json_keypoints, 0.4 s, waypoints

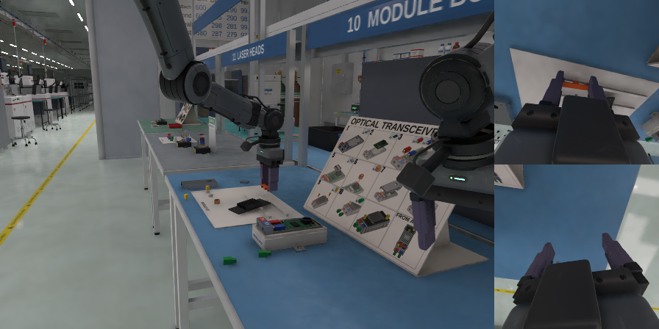R 258 -260 146, 26 -3 -97, 3 -100 4, 94. L 512 423 38, 0 0 -100, -25 -97 0, 48. Base. Camera -209 -427 341, 58 78 -21, 80 -60 0
{"right": {"points": [226.8, -255.8, 262.1, 255.9, -202.9, 143.8, 259.9, -316.7, 148.7]}, "left": {"points": [511.2, 423.1, 158.5, 502.9, 390.0, 38.4, 520.3, 456.1, 38.5]}, "base": [0.0, 0.0, 0.000]}

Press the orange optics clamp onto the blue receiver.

{"right": {"points": [225.7, -256.1, 261.5, 254.8, -203.2, 143.2, 258.7, -317.0, 148.2]}, "left": {"points": [464.3, 359.2, 208.5, 456.8, 332.8, 88.6, 470.7, 385.1, 88.4]}, "base": [-0.2, -0.4, 0.000]}
